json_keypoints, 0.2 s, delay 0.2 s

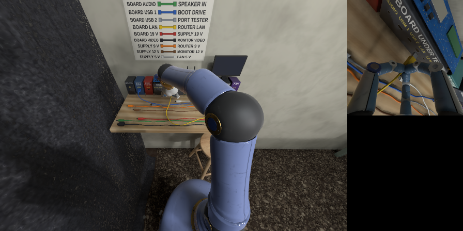R 623 164 43, 61 -5 -79, 25 -93 26, 0, tips 0 -8 133, 6 3 130, -6 6 134. Base. Head 0 44. Camera 22 151 440, 72 0 -69, 0 -100 0
{"arm": {"points": [549.4, 170.2, 137.3, 620.6, 173.5, 40.3, 625.6, 154.7, 45.4], "thumb": [0.0, -8.4, 133.1], "index": [6.4, 3.0, 130.2], "middle": [-6.0, 6.3, 133.7]}, "base": [0.0, 0.0, 0.000], "head": [-0.001, 0.767]}

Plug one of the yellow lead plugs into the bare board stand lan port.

{"arm": {"points": [553.2, 174.1, 135.8, 624.4, 175.0, 38.7, 629.3, 156.4, 44.2], "thumb": [0.0, -0.4, 127.7], "index": [0.3, 0.0, 125.8], "middle": [5.0, -2.7, 124.4]}, "base": [0.0, 0.1, 0.000]}
